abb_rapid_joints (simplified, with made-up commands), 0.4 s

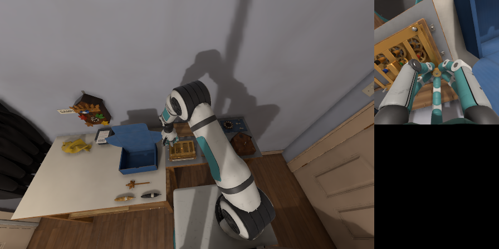R joints -26 52 97 0 31 13, 554 237 964, 0 0 -100, 98 22 0, 23, tips 0 -20 146, 19 -6 145, 12 15 147, -11 16 147, -19 -7 147. Torso joints 889. Base. Camera 18 180 1829, 62 -7 -78, -11 -99 0
MoveAbsJ [-25.6,51.9,96.9,-0.1,30.9,13.1], v10, fine, tool0;
g_MoveTo 23.1;
Set_thumb [0.0,-20.1,146.5];
Set_index [18.6,-6.0,145.4];
Set_middle [12.3,14.7,147.2];
Set_ring [-10.7,16.2,146.8];
Set_little [-18.7,-6.7,147.1];
Set_torso [889.1];
Set_base [0.0,0.0,0.0];

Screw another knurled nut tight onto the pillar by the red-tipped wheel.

MoveAbsJ [-25.5,51.9,96.9,0.1,31.0,-35.3], v10, fine, tool0;
g_MoveTo 23.4;
Set_thumb [0.0,-19.3,146.7];
Set_index [17.6,-6.0,146.4];
Set_middle [11.5,16.2,147.0];
Set_ring [-10.9,16.9,147.1];
Set_little [-19.4,-6.8,147.2];
